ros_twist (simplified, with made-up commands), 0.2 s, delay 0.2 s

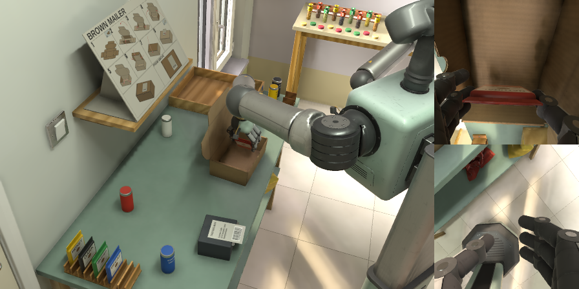R 371 -202 974, 26 1 -97, 0 -100 -1, 31, tips 0 -25 145, 23 24 147, 0 24 147, -23 23 147. L 654 14 897, 11 -18 -98, 86 51 0, 70, tips 0 40 147, 23 -54 147, 0 -48 148, -23 -55 147. Base. Camera -415 946 2023, 62 -47 -63, -57 -82 4

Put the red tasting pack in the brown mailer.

right_twist: {linear: {x: 0.000, y: 0.000, z: 0.000}, angular: {x: 0.00, y: 0.00, z: 0.00}}
right_gripper: {position: 0.031}
right_thumb: {thumb_x: 0.000, thumb_y: 0.000, thumb_z: 0.000}
right_index: {index_x: 0.000, index_y: 0.000, index_z: 0.000}
right_middle: {middle_x: 0.000, middle_y: 0.000, middle_z: 0.000}
right_ring: {ring_x: 0.000, ring_y: 0.000, ring_z: 0.000}
left_twist: {linear: {x: -0.024, y: 0.037, z: -0.059}, angular: {x: 0.07, y: 0.07, z: 0.04}}
left_gripper: {position: 0.056}
left_thumb: {thumb_x: 0.000, thumb_y: 0.000, thumb_z: 0.000}
left_index: {index_x: 0.000, index_y: 0.000, index_z: 0.000}
left_middle: {middle_x: 0.000, middle_y: 0.000, middle_z: 0.000}
left_ring: {ring_x: 0.000, ring_y: 0.000, ring_z: 0.000}
cmd_vel: {linear: {x: 0.000, y: 0.000}, angular: {z: 0.00}}
